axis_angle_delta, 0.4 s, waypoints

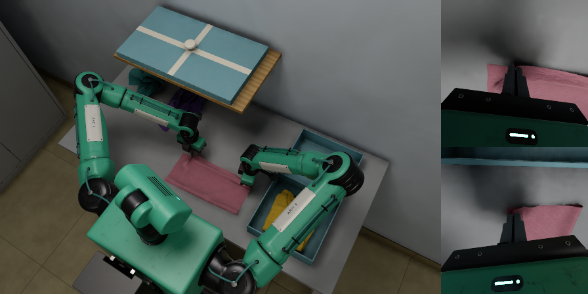R 467 -53 36, -4 7 -100, -98 -21 3, 2. L 472 212 35, -4 0 -100, 1 -100 0, 2. Base. Camera -96 -393 1452, 39 32 -86, 52 -85 -8

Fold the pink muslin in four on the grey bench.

right position: -1.8 0.1 3.1; rotation: -0.06 0.95 0.31 0.5; gripper: 0.0
left position: -2.0 0.1 3.9; rotation: 0.07 0.99 -0.11 4.2; gripper: 0.5
base: 0.0 0.0 0.0
